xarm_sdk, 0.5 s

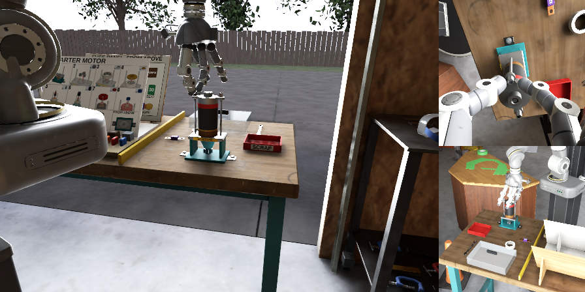R 497 -26 210, 0 0 -100, 99 11 0, 15, tips 0 -20 176, 30 122 159, 0 18 178, -30 122 160. Base. Camera -167 -529 329, 79 50 -34, 54 -84 1
arm.set_servo_cartesian([497.1, -25.8, 209.5, -179.9, 0.2, 96.1])
arm.set_gripper_position(86)
arm.move_thumb(0.0, -20.4, 175.6)
arm.move_index(30.3, 121.6, 159.3)
arm.move_middle(0.0, 18.3, 177.9)
arm.move_ring(-30.3, 121.7, 159.6)
base.move(0.0, 0.0, 0.0)

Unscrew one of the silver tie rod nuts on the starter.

arm.set_servo_cartesian([497.5, -26.6, 209.4, -179.9, 0.2, 39.1])
arm.set_gripper_position(88)
arm.move_thumb(0.0, -20.3, 175.4)
arm.move_index(30.3, 124.2, 157.3)
arm.move_middle(0.0, 17.9, 177.5)
arm.move_ring(-30.3, 123.8, 157.5)
